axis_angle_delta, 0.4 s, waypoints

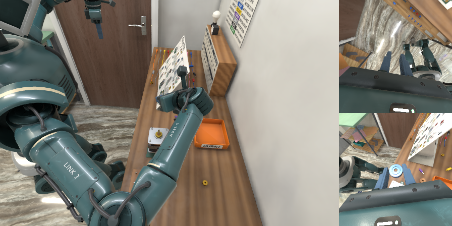R 413 -225 282, 4 82 -57, 100 -5 1, 36. L 359 298 325, 1 0 -100, -27 -96 0, 23. Base. Camera 153 -609 687, 42 55 -72, 83 -55 7

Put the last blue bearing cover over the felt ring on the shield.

right position: 0.1 0.1 0.0; rotation: -0.70 0.52 0.49 0.2; gripper: 2.5
left position: 0.1 0.1 -0.1; rotation: -0.92 -0.37 0.13 0.1
base: -2.3 -1.1 -4.6
